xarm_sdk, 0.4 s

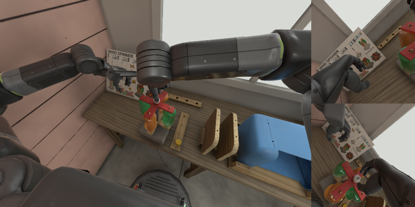R 381 102 1046, 2 -10 -100, 97 23 -1, 28, tips 16 26 124, 24 69 125, 7 68 125, -10 42 56, -22 41 51. L 454 299 981, 0 0 -100, -97 26 0, 36, tips 15 -21 124, 24 -73 126, 6 -72 125, -10 -40 66, -21 -39 60. Base. Head 16 48. Camera 92 24 1366, 60 18 -78, 27 -96 -1
right.set_servo_cartesian([380.7, 101.9, 1046.4, -179.5, 5.7, 103.4])
right.set_gripper_position(248)
right.move_thumb(15.5, 25.7, 124.2)
right.move_index(24.1, 69.3, 125.0)
right.move_middle(6.6, 68.0, 125.4)
right.move_ring(-10.3, 42.3, 56.2)
right.move_little(-22.2, 41.5, 51.0)
left.set_servo_cartesian([454.4, 298.8, 981.2, 179.9, 0.0, -105.2])
left.set_gripper_position(323)
left.move_thumb(14.5, -20.9, 124.4)
left.move_index(23.6, -72.5, 125.8)
left.move_middle(6.0, -72.2, 125.0)
left.move_ring(-10.0, -39.9, 65.8)
left.move_little(-21.3, -39.0, 59.6)
base.move(0.0, 0.0, 0.0)
head.move(15.6, 48.2)

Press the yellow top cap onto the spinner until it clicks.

right.set_servo_cartesian([399.0, 20.2, 1037.6, -179.4, 4.3, 98.7])
right.set_gripper_position(362)
right.move_thumb(15.6, 19.2, 124.2)
right.move_index(24.1, 75.3, 125.0)
right.move_middle(6.6, 74.4, 125.4)
right.move_ring(-10.2, 39.7, 62.2)
right.move_little(-21.2, 39.7, 58.2)
left.set_servo_cartesian([454.4, 298.1, 981.4, 179.9, 0.0, -105.2])
left.move_thumb(14.7, -20.8, 124.4)
left.move_index(23.5, -72.6, 125.8)
left.move_middle(6.0, -72.2, 124.9)
left.move_ring(-10.0, -40.0, 65.4)
left.move_little(-21.0, -39.0, 59.6)
base.move(0.1, 0.0, 0.0)
